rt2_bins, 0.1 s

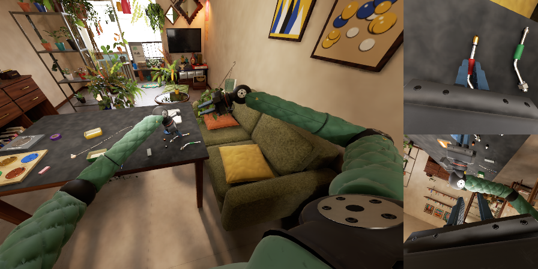R 705 -291 260, 42 81 -42, -83 15 -54, 28. L 852 -198 17, -3 -47 -88, -100 8 0, 12. Camera 141 -41 599, 71 -32 -63, -41 -91 0

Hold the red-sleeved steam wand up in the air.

0 128 128 128 141 157 113 190 127 128 139 126 129 126 254
